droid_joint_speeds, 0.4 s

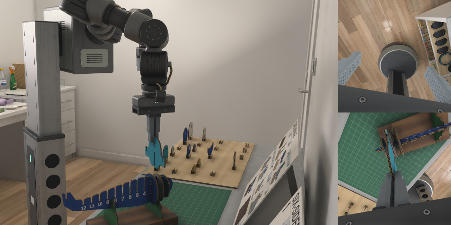R joints 74 134 -101 95 -66 9 -30, -34 -730 233, 1 0 -100, -99 14 -1, 3. L joints 105 25 -98 107 -84 13 172, 500 168 333, 0 0 -100, 0 -100 0, 110. Torso joints 860. Base. Camera -604 -1583 515, 58 79 -20, 81 -59 3

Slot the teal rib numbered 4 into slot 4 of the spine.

[-0.02, 0.03, -0.17, -0.32, 0.10, 0.17, -0.52, 1.00, 0.00, 0.00, 0.00, -0.01, 0.00, 0.00, 0.00, 0.00, -0.001, 0.000, 0.000, 0.000]
